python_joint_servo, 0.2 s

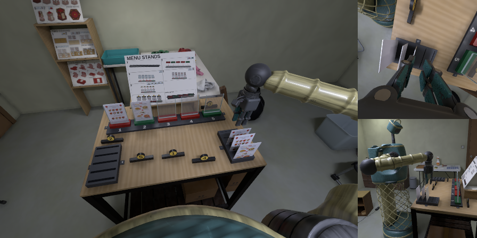R joints 112 88 72 127 93 93 -42, 517 -468 173, 0 0 -100, 99 -15 0, 23. Torso joints 686. Base. Head -19 44. Camera 127 -28 672, 68 -23 -69, -32 -95 0
arm.servo_j([1.961, 1.542, 1.259, 2.221, 1.627, 1.623, -0.737])
arm.gripper.move(0.023)
torso.move(0.686)
base.move(0.000, 0.000, 0.000)
head.move(-0.330, 0.767)

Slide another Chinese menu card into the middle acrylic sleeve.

arm.servo_j([1.945, 1.575, 1.236, 2.225, 1.594, 1.608, -0.764])
